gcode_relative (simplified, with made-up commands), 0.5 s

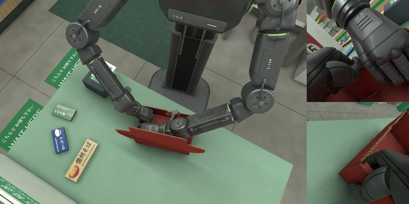R 362 -116 19, 5 -14 -99, -20 97 -15, 4, tips 15 32 103, 22 50 105, 3 49 104, -10 46 100, -23 48 92. L 436 -95 55, 6 -35 -94, -20 91 -35, 0, tips 30 -67 81, 16 -40 51, 5 -34 54, -8 -32 49, -19 -32 46. Base. Camera 687 18 1080, -36 -10 -93, -29 96 1

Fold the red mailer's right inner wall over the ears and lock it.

T1 G91 G1 X-0.3 Y0.3 Z0.1 A-0.1 B0.0 C-0.3 S0.0
T2 M100 (thumb) 1.2 -4.0 -2.9
T2 M100 (index) -0.9 -0.3 -1.0
